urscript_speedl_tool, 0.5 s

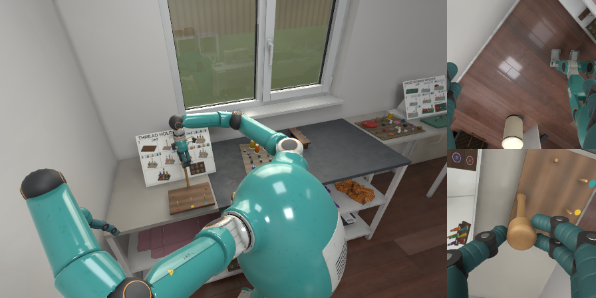R -243 698 926, -1 100 -1, 55 0 -84, 24, tips 0 -23 145, 12 18 147, -12 18 147. L -383 533 340, 0 100 0, 60 0 80, 126, tips 0 75 145, 12 -74 147, -12 -74 147. Base. Camera 892, -3 56 83, 100 6 0

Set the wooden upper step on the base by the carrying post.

speedl(in_tool([0.130, 0.011, -0.066, 0.01, 0.00, 0.19]), a=5) # right
rq_move(95) # right
set_thumb([0.000, -0.059, 0.001]) # right
set_index([0.000, 0.060, 0.001]) # right
set_middle([0.000, 0.060, 0.001]) # right
speedl(in_tool([0.000, 0.000, 0.000, 0.00, 0.00, 0.00]), a=5) # left
rq_move(0) # left
set_thumb([0.000, 0.000, 0.000]) # left
set_index([0.000, 0.000, 0.000]) # left
set_middle([0.000, 0.000, 0.000]) # left
set_base([0.000, 0.000, 0.000])
